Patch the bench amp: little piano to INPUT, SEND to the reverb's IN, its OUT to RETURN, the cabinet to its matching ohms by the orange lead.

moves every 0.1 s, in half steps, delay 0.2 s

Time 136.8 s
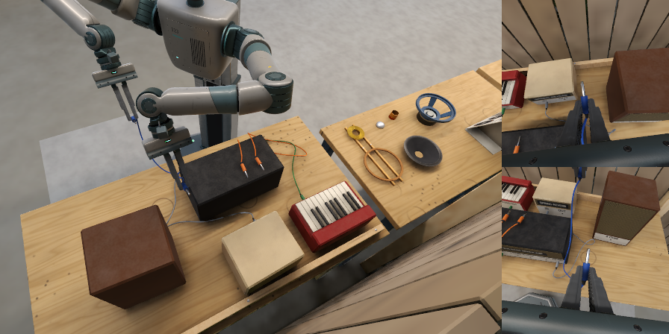C557 R405699427529582450413500451012e324611510 L458699362529582450414500450013e522643413

hold
hold
hold
hold
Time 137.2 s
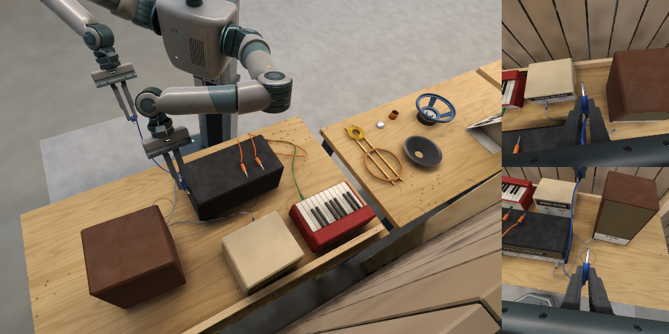C557 R405699427529582450413500451012e324611510 L459699362529582450414500449013e522643413

hold
hold
hold
R498524507 L503510501
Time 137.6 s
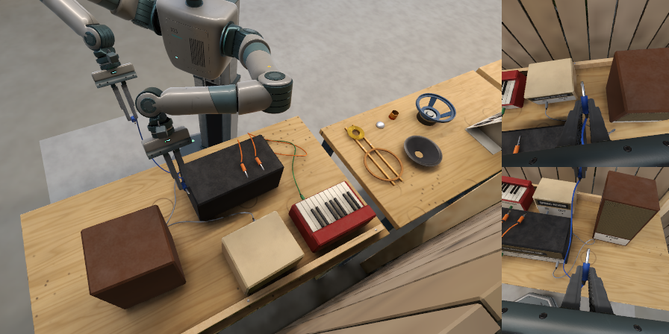C557 R405699427529582450413500451012e324611510 L458699362529582450414500449013e522643413

R494554513 L506522498503500501500
R489590517 L506538494
R486610520e475568458 L508548491503500503500
R484624522e469588452 L509560490503500503500
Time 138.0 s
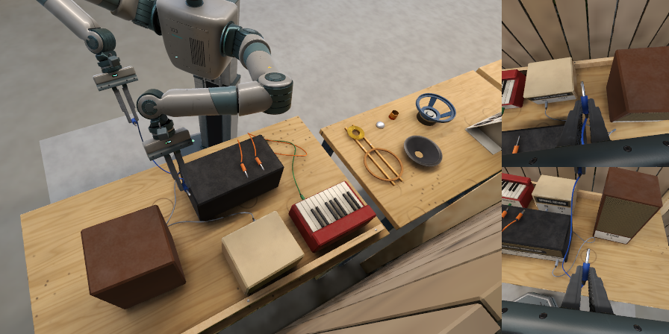C557 R404707428528582450413500451012e323615507 L459703361529582451414500449013e523645412

R485628524e462604452 L511566490505500502500
R486628526e459618455 L511570490505500502500
R485628524500502500500e461628461 L511568488506500504500
R485628524e456646471 L511570488506500504500
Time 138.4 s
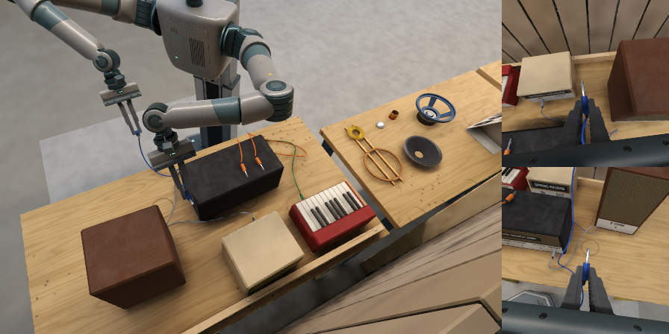C557 R402729432529582450413500451012e316632499 L461714359528584453414500449013e525651411

R487626524e459658480 L511570490506500504500
R500622525e467664484 L511570490505502502500
R517614526e483662482 L511570490505502502500
R542596524e506642468 L511570488505500502500
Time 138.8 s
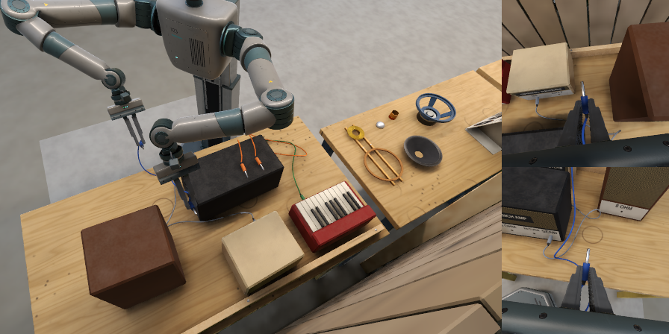C557 R399752435528582450413500451012e309658494 L462727356526586456414500449013e527658410

R564578520e532612453 L511570488506500504500
R580554517e553584439 L513570487504500505500
R587538514e562564434 L515572488504500505500
R591524513e570554434 L513568489503500503500
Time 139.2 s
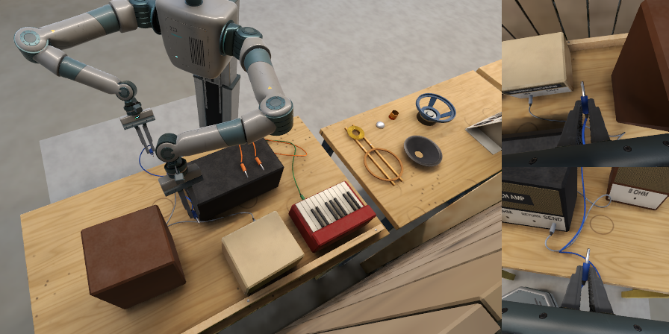C557 R409767439528582450413500451012e313680487 L464740354524588459414500450013e528665409

R591520513e575544434 L509566490505500502500
R589518514 L508566493
R587518514 L506564494503500503500
R587518514e582546449 L505562496
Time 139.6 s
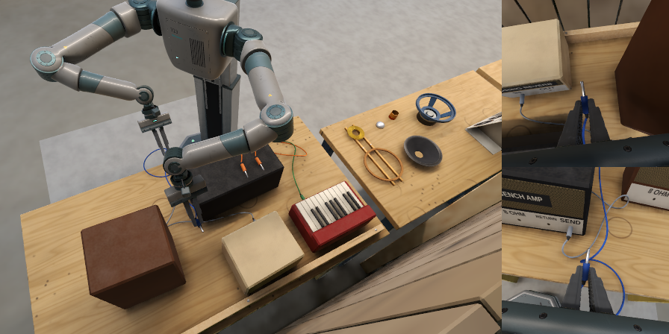C557 R425772441528582450413500451012e326689475 L466752351522590462414500450013e528672409

R589518514e582540451 L503558497
R589516514e588540455 L502554499
R587518512e590540461 L500550500
R579516513e580536468 L500542500500500500500
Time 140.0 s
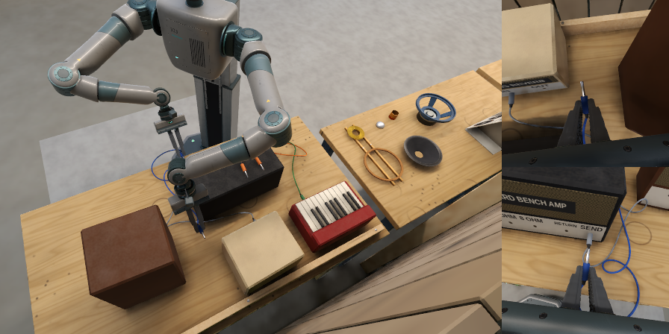C557 R440775443528582450413500451012e341696466 L467763350522590463414500449013e528678408

R567512511 L499532503
R543506508 L499518504
hold
L499500503
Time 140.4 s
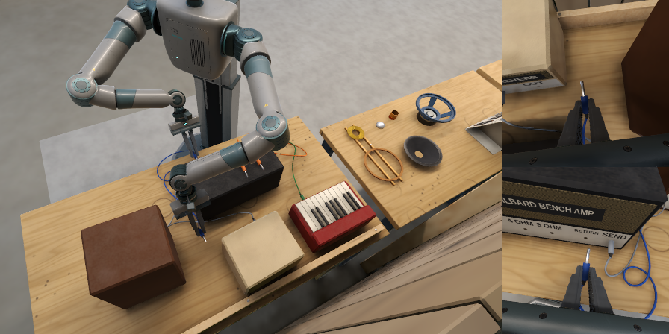C557 R453778444528582450413500451012e354702462 L467770350522590463414500449013e527681408

R499498503
L499498503
L499498503503500501500
L503502503508502504500
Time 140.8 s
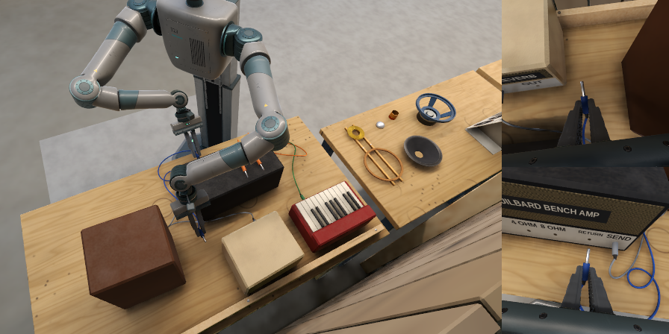C557 R453778445528582450413500451012e354702462 L467770350522590463414500449013e526682408

L507506502513502508500
L513514502524500513500
L519518500529500517500
L527520505532500519500
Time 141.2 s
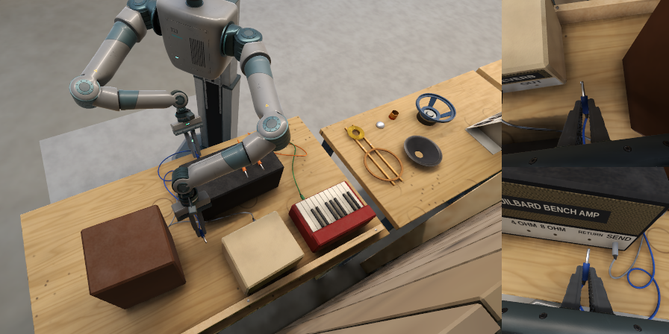C557 R453778445528582450413500451012e354702461 L469773350517595472413500450013e528682409

L536516511527502518500
R500500500506500504500 L546512522519500512500
R501504497513500508500 L553504531
R506506492522500514500 L559498535
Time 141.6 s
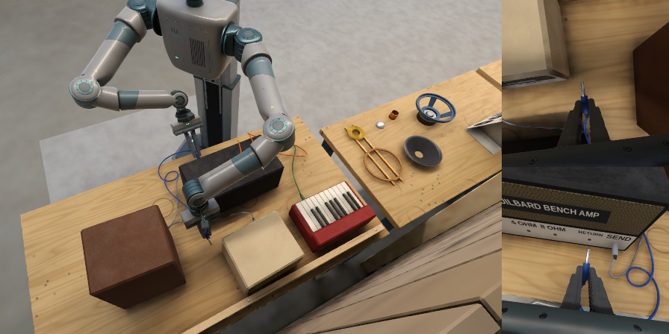C557 R453778444527583451413500451012e354702461 L475776352507599487413499450013e535685410

R507508489529500516500 L559498537502500499500
R508508487534500518500e544444474 L559500535e551492519
R508506487536500519500e548444475 L554504534
R508506487534500520500 L548512528
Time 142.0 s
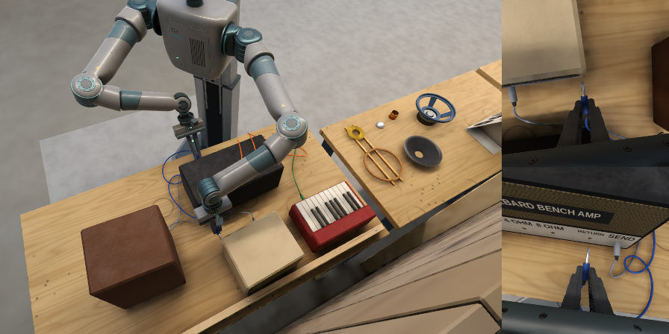C557 R454780442520591464413500451012e360695458 L484776357506599488413500450013e546685414

R508506487534502518500 L539520522
R510504486526502514500 L533526516
R509502484518500509500 L529524509
R507500485 L522516501
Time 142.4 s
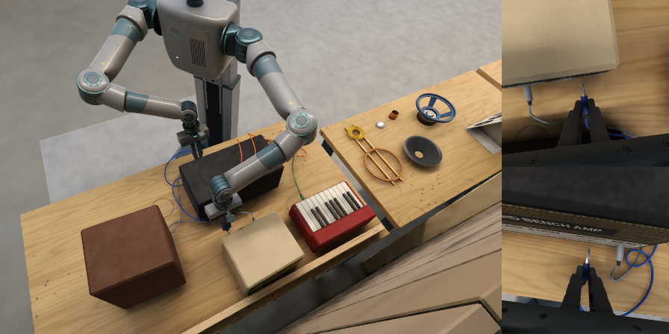C557 R456781439509598483412500452012e370688454 L492780361507599488413500450013e552685417

R506500487503500501500 L516506497
R505498490 L508500493
R506498492 L506496492
hold
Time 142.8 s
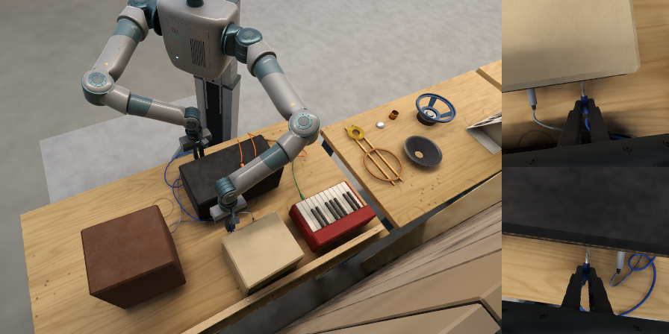C557 R458782436507599487412500452012e373688453 L495782360507599489414500450013e554686418

L502496493497502499500
hold
hold
hold
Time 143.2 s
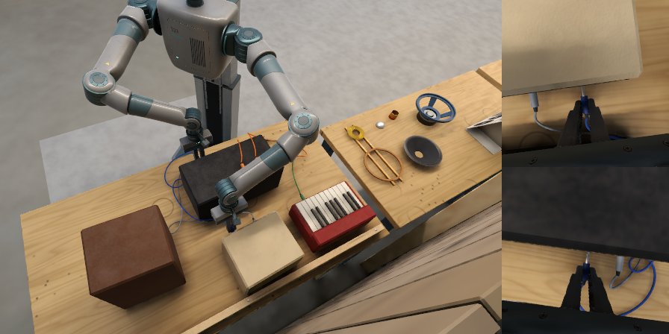C557 R458782436507599487412499452012e373688453 L496782359507599488414501450013e554686418

hold
R504498494 L500496494
R508498487 L504496488
R512498481 L508496480
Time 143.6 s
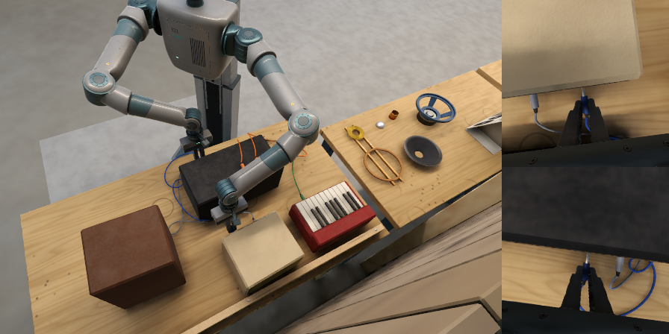C557 R458782435507599487412500452012e374688453 L497782359508599488414501450013e553686418

R512498479 L510496480
R513498476 L512498475
R514498474 L512498475
R516498473 L514498472
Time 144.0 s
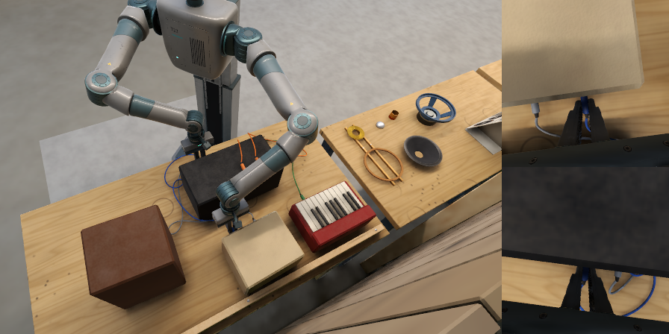C557 R460782432506599488412500452012e376689453 L498782357507599489413501450013e553686418

R517498469 L516498467
R517498469
L515498476
hold
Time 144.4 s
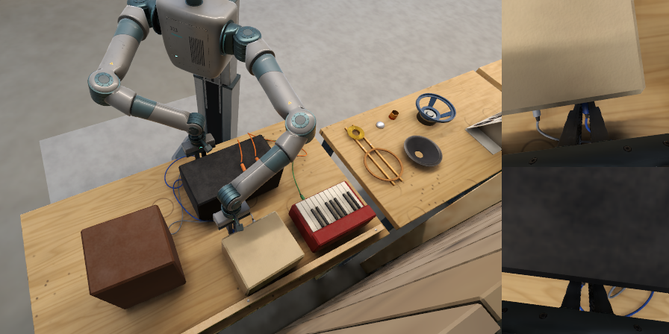C557 R461782430506599489412500452012e379689453 L498782354506599490413500450013e552687417

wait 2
R502498495497500499500
R499500503500500500512
hold
R499500503
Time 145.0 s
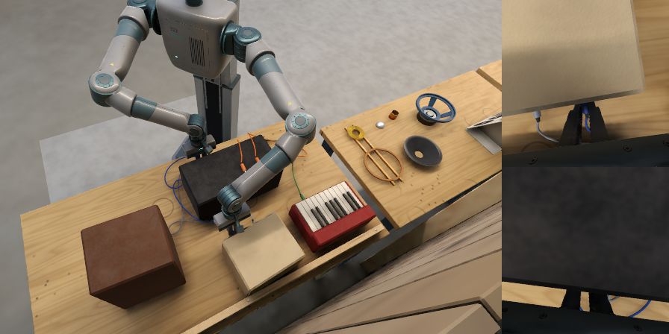C557 R461782429506599489412500452012e379689453 L499782354506599490413500450013e552687417

hold
R498498505
R492498513
R487498524497500499500
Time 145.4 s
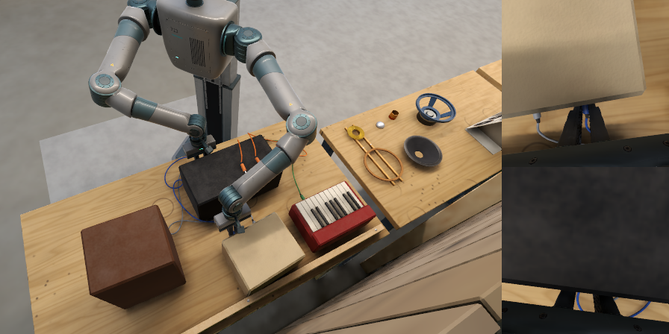C557 R461782430506599489412500452024e379689453 L499782354505599490413500450013e552687417

R483500531e480494503
R482500534497500499500
R485498530
R488498527
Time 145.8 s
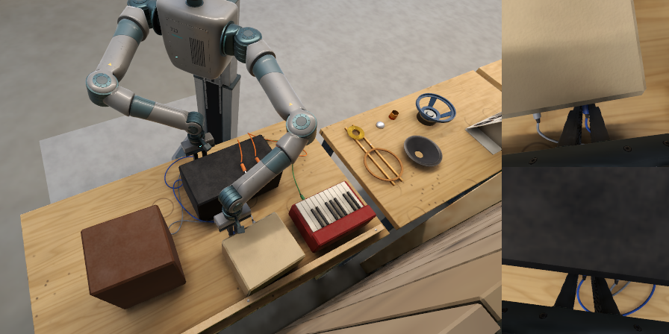C557 R459782433506599488412500452024e375688453 L499782354505599490413500450013e552687417

R491498518
R497500510500500500500
hold
R501500502500500500476
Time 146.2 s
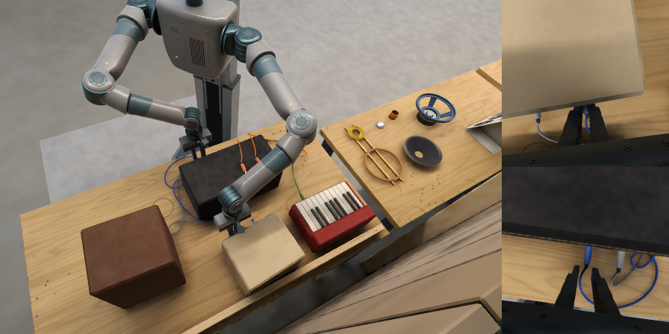C557 R457782438506599488412500452024e373688453 L499782354505599490413500450013e552687417

hold
hold
hold
hold
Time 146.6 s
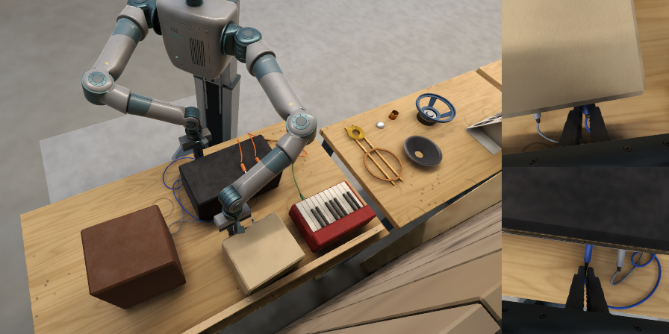C557 R457782438506599488412500452005e373688453 L499782354506599490413500450013e552687417

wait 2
R505498496
R507498489
R509498484
R514498478
R516498473
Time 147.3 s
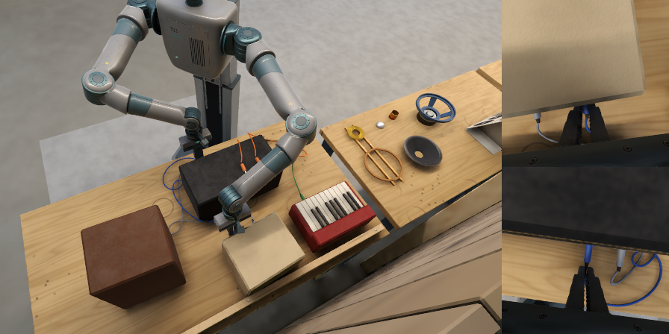C557 R457782438505599489412500452005e374688453 L499782354506599490413500450013e552687417

R519498470
R517498471
hold
hold
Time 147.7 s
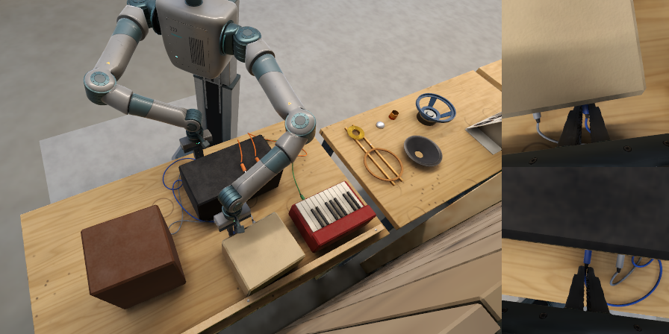C557 R457782437504600492412500452005e375688453 L499782354506599490413500450013e552687417

hold
R508498487495500498500
R500500500498500501519
R499500503
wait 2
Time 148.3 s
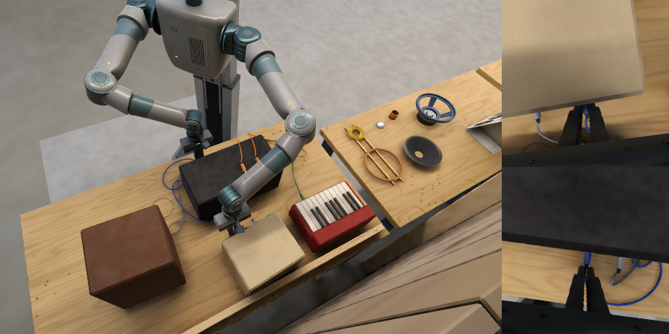C557 R457782437504600492412499452022e376688453 L499782354506599490413500450013e552687417

R501498502
R509496489497500499500
R517496475497500497500
R520496466494500496500
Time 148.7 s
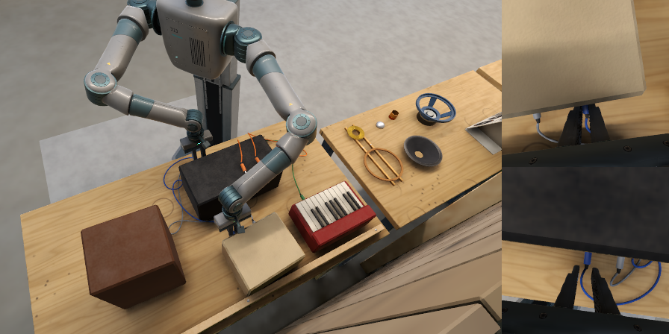C557 R457782437504600491412499452024e375688453 L499782353505599490413500450013e552687417

R519496468494500496500
R512496479
hold
R502498499497500499500
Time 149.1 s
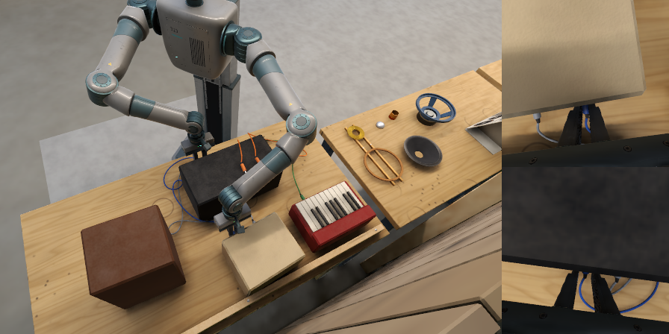C557 R460782431506599488412500452024e377689453 L499782353505599490413500450013e552687417

hold
R501500502500500500475
R500500500500500500500
hold
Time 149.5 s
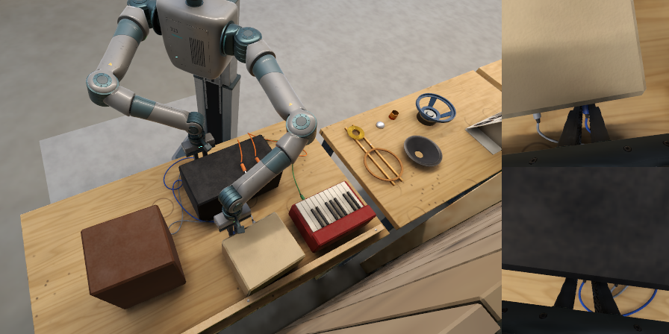C557 R461781431507599487412500452022e377689453 L499782353506599490413500450013e552687417

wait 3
R504500494
R508500487
R512500479
R516500473
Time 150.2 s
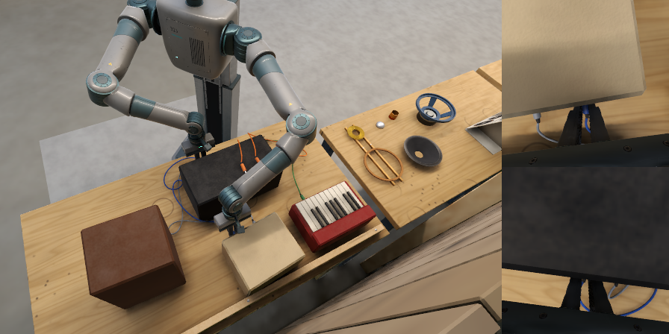C557 R461781431506599488412500452012e378689453 L499782353505599490413500450013e552687417

R516498471
hold
hold
hold
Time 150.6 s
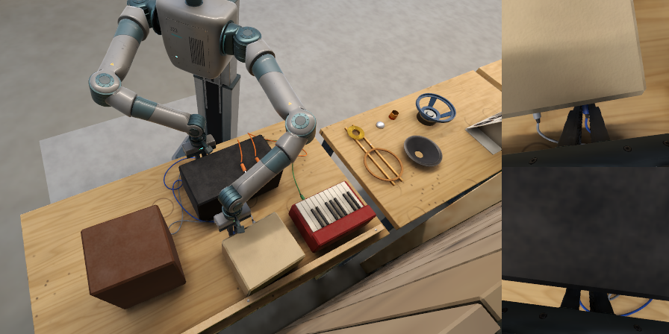C557 R461782430505599490412500452013e380689453 L499782353506599490413500450013e552687417

R504498492496500499500
R500498500498500501512
R499500503
hold
hold
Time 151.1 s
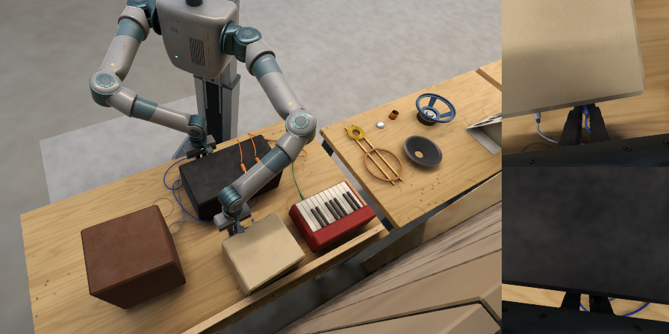C557 R462782429505599490413499451024e380689452 L499782353506599490413500450013e552687417

R498498505
R494498513
R489498523499500498500
R484498533497500499500
